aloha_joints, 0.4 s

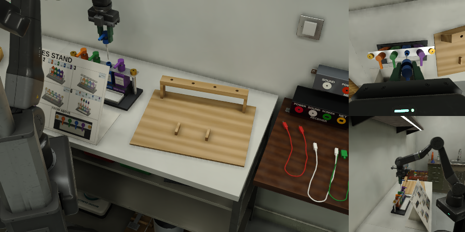R joints 31 36 74 0 70 9, 487 -332 1100, 0 0 -100, -64 -77 0, 29. Torso joints 533. Base. Camera -1065 -189 2095, 71 -19 -67, -25 -97 1
[0.538, 0.626, 1.283, -0.002, 1.229, 0.153, 0.26, 0.533, 0.000, 0.000, 0.000]

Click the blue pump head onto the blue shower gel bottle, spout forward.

[0.541, 0.635, 1.289, 0.002, 1.224, 0.149, 0.25, 0.533, 0.000, 0.000, 0.000]
